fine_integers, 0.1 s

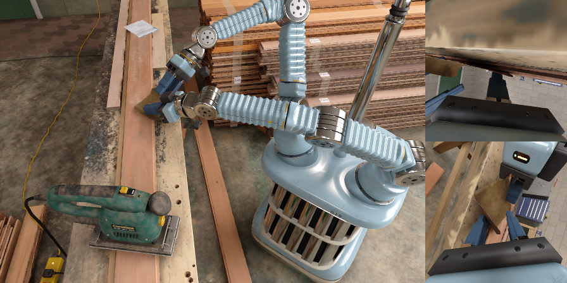R 342 -534 799, 79 -17 -59, 61 8 79, 44. L 428 -519 793, 24 -89 -39, 97 26 0, 0. Camera 913 102 1438, -55 -42 -72, -60 80 -1
34204,-53435,79945,16126,16095,6243,4422,42761,-51909,79326,12571,16430,-8352,0

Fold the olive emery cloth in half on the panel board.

35028,-53478,79794,15643,14535,7523,4422,42778,-51884,78693,12681,16574,-8263,13
